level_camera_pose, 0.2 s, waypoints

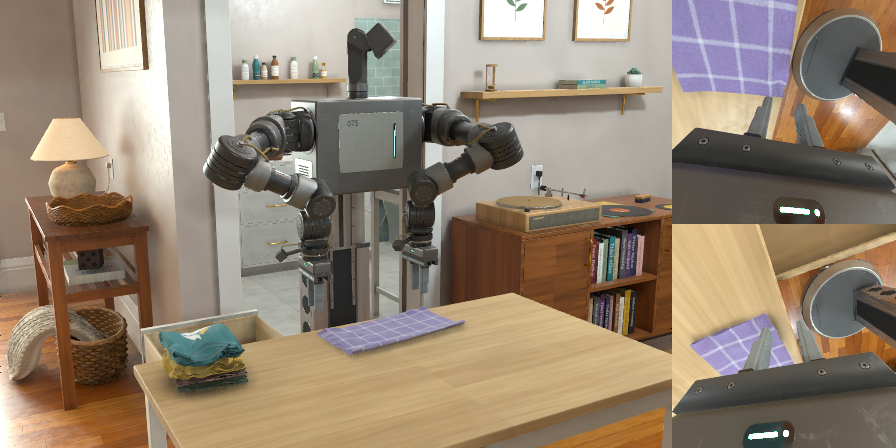R -62 572 1728, 0 100 0, -38 0 92, 35. L 223 577 1878, 0 100 0, -46 0 89, 32. Base. Camera 1445, 0 21 98, 100 1 0
R485643682500600500462500592035 L556644720500600500454500589032 B500500500

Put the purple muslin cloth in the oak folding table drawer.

B501500497
